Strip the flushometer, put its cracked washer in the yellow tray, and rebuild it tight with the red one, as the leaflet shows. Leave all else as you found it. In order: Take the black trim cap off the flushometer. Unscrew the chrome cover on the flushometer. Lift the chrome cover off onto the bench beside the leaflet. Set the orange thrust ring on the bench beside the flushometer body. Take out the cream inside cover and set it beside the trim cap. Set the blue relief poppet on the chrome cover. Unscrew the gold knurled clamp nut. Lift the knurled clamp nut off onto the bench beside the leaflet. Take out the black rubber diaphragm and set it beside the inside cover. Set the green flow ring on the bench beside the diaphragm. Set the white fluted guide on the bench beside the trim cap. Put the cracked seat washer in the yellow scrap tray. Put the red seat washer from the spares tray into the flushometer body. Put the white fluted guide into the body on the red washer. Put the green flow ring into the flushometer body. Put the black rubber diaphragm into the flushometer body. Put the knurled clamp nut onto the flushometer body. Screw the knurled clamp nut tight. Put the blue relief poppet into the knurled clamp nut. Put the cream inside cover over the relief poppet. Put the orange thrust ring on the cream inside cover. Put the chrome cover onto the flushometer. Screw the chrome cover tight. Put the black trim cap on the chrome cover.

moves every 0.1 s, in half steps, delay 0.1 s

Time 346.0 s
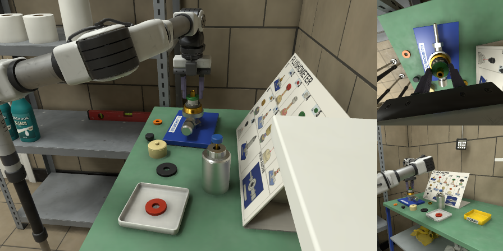C528 R502591465500600500599500489041e463533383

R494438475
R493448450
R491464424
R489482408
R489504401
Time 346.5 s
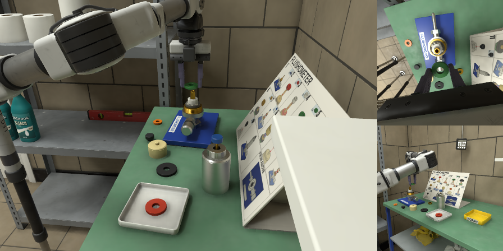C528 R501577453501600500599499489040e459527375

R488524402
R491544412
R493562423
R493578439498500501500
R495588454
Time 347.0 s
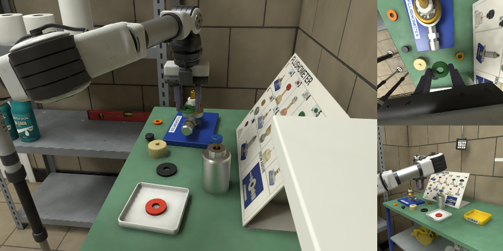C528 R499586431500600500599500490040e450531354

R496596467
R499598475
R499592487
R500580493
R501558497
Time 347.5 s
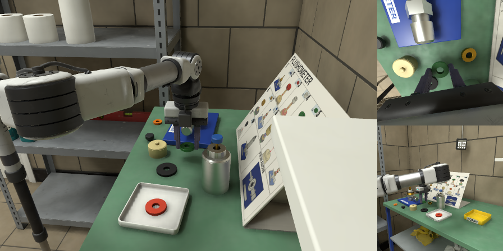C528 R498613422500600500599500490040e448542347

R500538500
R500518500
R500506500
hold
hold
R500502500500500500517
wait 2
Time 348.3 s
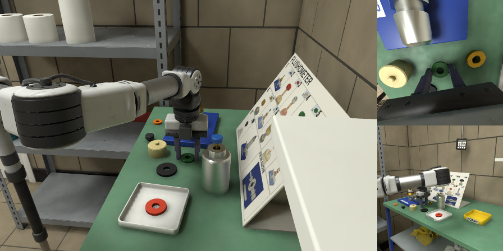C528 R498620422500600499599500490040e449547347

hold
hold
hold
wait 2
R500490500
R500476500500500500494
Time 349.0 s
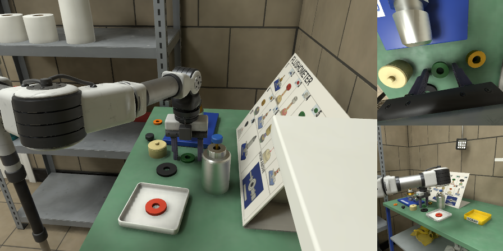C528 R498620422500600499599500490057e449547347

R500448507
R501426513
R502414527
R503414540
R506418552
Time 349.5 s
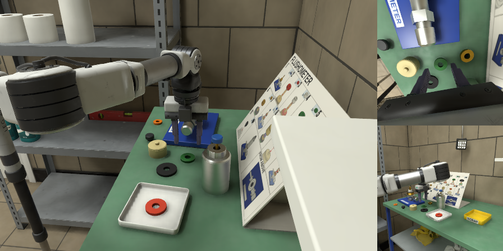C528 R498605425500600500599500490051e449540349

R507424561
R506430569
R508436575
R509444581
R511450584
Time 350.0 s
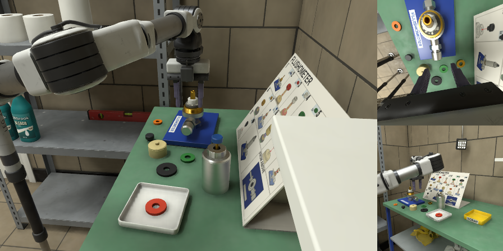C528 R500585442500600499599500489051e455530363

R510464585
R510480583
R508506563
R504524537
R502524515
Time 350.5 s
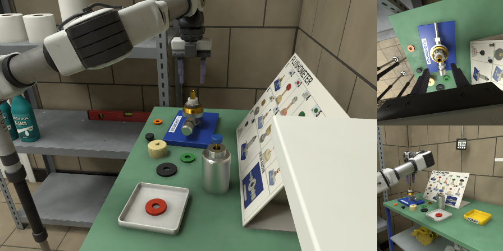C528 R502578463500600499599500489051e461527383

R502514503
R500506500
hold
hold
R500520500
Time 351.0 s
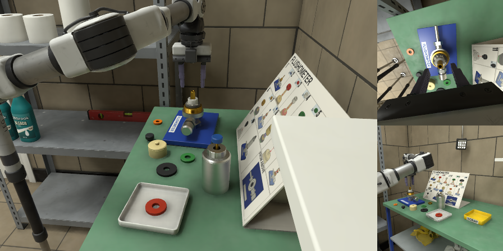C528 R502582465500600499599500489051e462528384

R500540500
R500550500
R502548499
R500538500
R500528500
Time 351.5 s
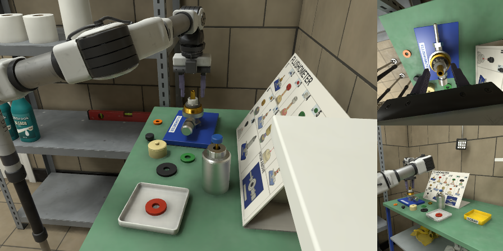C528 R502591465500600499599500490051e463533383

R500514500
hold
hold
R500500500501500502468
hold
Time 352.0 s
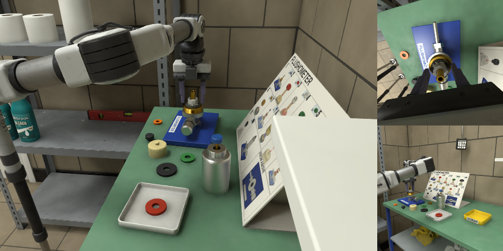C528 R502595465500600499599500490051e464534383

hold
hold
hold
hold
hold
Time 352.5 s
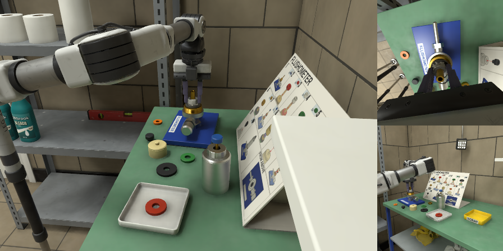C528 R502595465500600500599500490031e464535383

hold
R500480500
R500462500
R500448500
R496444500
R480452498
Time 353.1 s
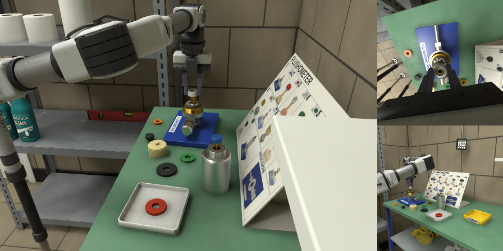C528 R502586465500600500599500489031e463531383

R458470497
R435498497
R421524497e493506469
R420546495
R425560496
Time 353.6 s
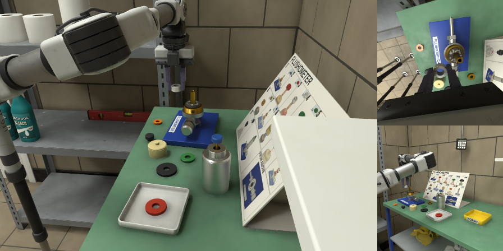C528 R487585464500600500599500490031e461528378

R432570497
R442576498
R454584497
R466586497
R478580499
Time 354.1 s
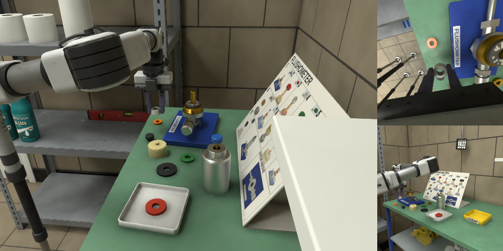C528 R472605463500600500599500490031e461534374

R488572500
R496554500
R500536500
R502518499
hold
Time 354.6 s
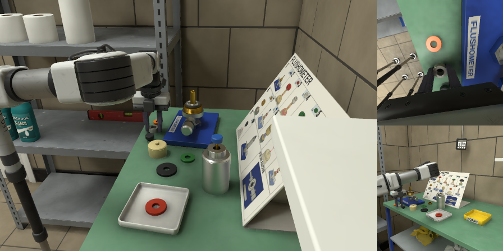C528 R469620463500600500599500490031e463542374

hold
R500500500
hold
hold
hold
R500500500500500500517
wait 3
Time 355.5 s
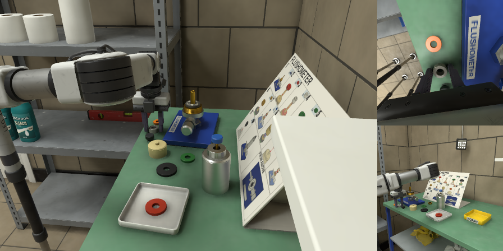C528 R469620463500600500599500490039e463542374

hold
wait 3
R500484500
R502466499500500500520
R506438499
R512418500
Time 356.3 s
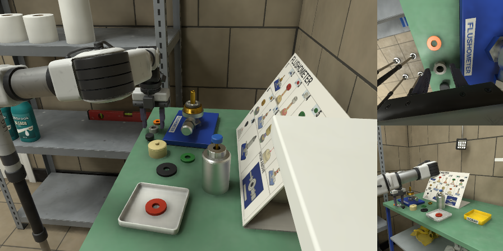C528 R470615463500600500599500490048e463540374

R522408501
R534410503
R547414504
R556420504
R566428504
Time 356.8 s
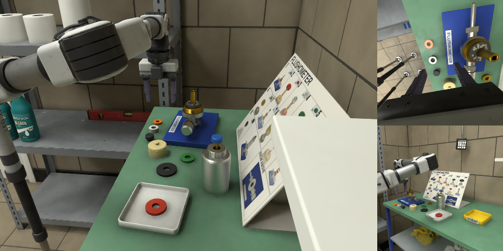C528 R477593463500600500599500490068e460530374

R575438504
R582454504499500498500
R582470504
R563496504
R539516502
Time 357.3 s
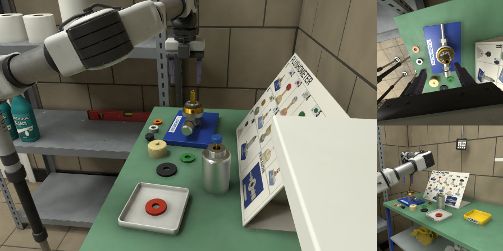C528 R499578465500600500599500489068e461527382

R517520501
R505514501
R500508500
hold
hold
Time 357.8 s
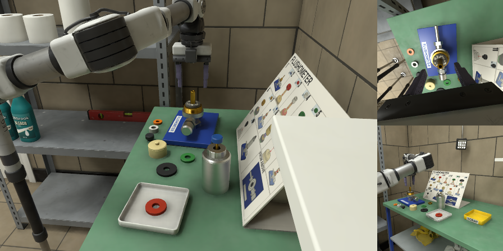C528 R502582465500600499599500489068e463529384

hold
R500522500500500500497
R500546500
R502558499
R502558499
R500546500502500499497
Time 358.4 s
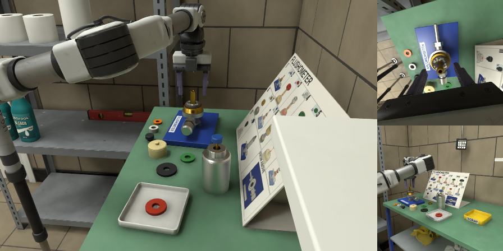C528 R502590465500600499599500490065e463532383

R500532500
R500516500500500500497
hold
hold
R500498500500500500497
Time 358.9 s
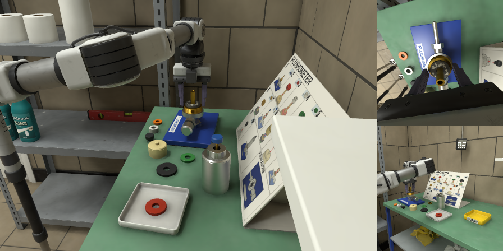C528 R502597465500600500599500490059e464536382

hold
R500500500500500500497
hold
R500500500500500500497
hold
